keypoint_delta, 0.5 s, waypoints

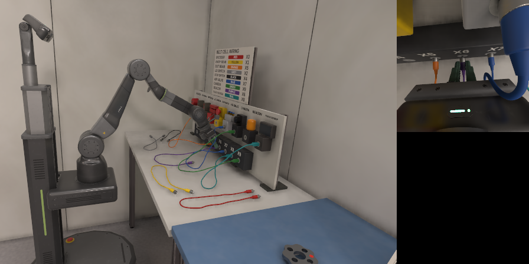R 125 426 1362, 52 83 21, 38 0 -93, 12. Base. Camera 1328, 2 25 97, 100 -7 0

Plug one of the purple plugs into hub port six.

R510500502504498492495499515 B501500500
